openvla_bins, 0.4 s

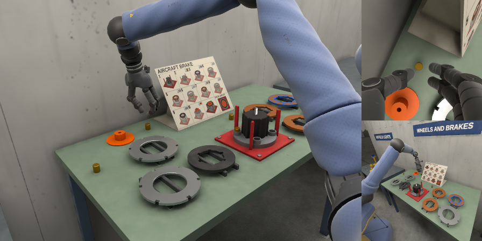R -140 -44 1145, 16 81 57, 88 15 -46, 26, tips 0 -25 176, 15 23 178, -15 23 178. Base. Camera 513, -4 -91 -41

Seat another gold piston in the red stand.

124 140 138 131 111 119 43 128 128 128 128 128 128 128 128 128 128 128 128
